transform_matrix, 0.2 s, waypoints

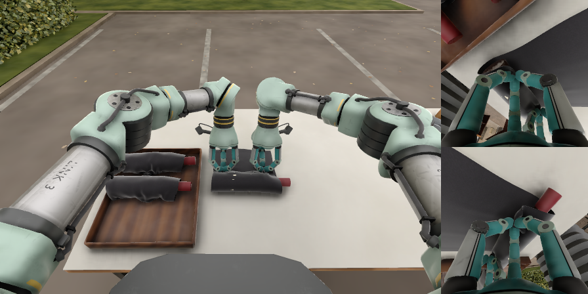R 536 -139 869, -31 0 -95, -95 0 31, 2, tips 0 -10 144, 7 4 143, -7 4 143. L 536 -9 869, -31 0 -95, 95 0 -31, 0, tips 0 10 144, 6 -5 144, -6 -3 143. Base. Head 0 45. Camera 109 -1 1396, 70 0 -71, 0 -100 0
right matrix: 0.001 -0.951 -0.308 0.536 -1.000 0.000 -0.004 -0.139 0.004 0.308 -0.951 0.869; gripper: 0.002; thumb: 0.000 -0.010 0.144; index: 0.007 0.004 0.143; middle: -0.007 0.004 0.143
left matrix: -0.001 0.950 -0.312 0.536 1.000 0.001 -0.001 -0.009 0.000 -0.312 -0.950 0.869; gripper: 0.000; thumb: 0.000 0.010 0.144; index: 0.006 -0.005 0.144; middle: -0.006 -0.003 0.143
base: 0.000 0.000 0.000
head: 0.002 0.784

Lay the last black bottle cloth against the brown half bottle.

right matrix: 0.002 -0.951 -0.308 0.538 -1.000 -0.001 -0.004 -0.139 0.003 0.308 -0.951 0.868; gripper: 0.008; thumb: 0.000 -0.018 0.146; index: 0.014 0.009 0.146; middle: -0.015 0.009 0.146
left matrix: -0.001 0.950 -0.312 0.537 1.000 0.001 0.000 -0.009 0.000 -0.312 -0.950 0.868; gripper: 0.012; thumb: 0.000 0.018 0.146; index: 0.016 -0.009 0.147; middle: -0.016 -0.009 0.147
head: 0.003 0.784
